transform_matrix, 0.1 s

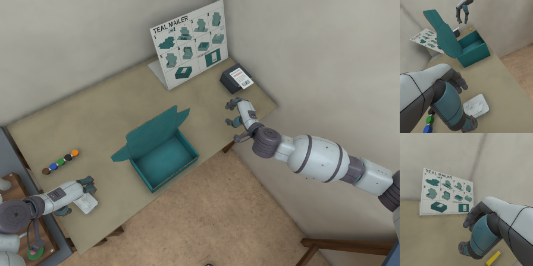R 683 -493 139, 47 0 -88, 68 -64 36, 38, tips 21 29 153, 30 87 154, 6 87 154. L 752 169 71, -1 -1 -100, -20 98 0, 76, tips 21 -10 153, 30 -107 155, 6 -107 154. Base. Camera 487 8 950, 22 -37 -90, -62 -77 16
right matrix: 0.560 0.681 0.472 0.683 0.772 -0.635 0.001 -0.493 0.300 0.365 -0.881 0.139; gripper: 0.038; thumb: 0.021 0.029 0.153; index: 0.030 0.087 0.154; middle: 0.006 0.087 0.154
left matrix: -0.979 -0.204 -0.008 0.752 -0.204 0.979 -0.006 0.169 0.009 -0.004 -1.000 0.071; gripper: 0.076; thumb: 0.021 -0.010 0.153; index: 0.030 -0.107 0.155; middle: 0.006 -0.107 0.154
base: 0.000 0.000 0.000

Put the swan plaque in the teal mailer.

right matrix: 0.560 0.681 0.473 0.684 0.772 -0.635 0.000 -0.493 0.300 0.365 -0.881 0.139
left matrix: -0.979 -0.204 -0.008 0.753 -0.204 0.979 -0.006 0.165 0.009 -0.004 -1.000 0.060; gripper: 0.077
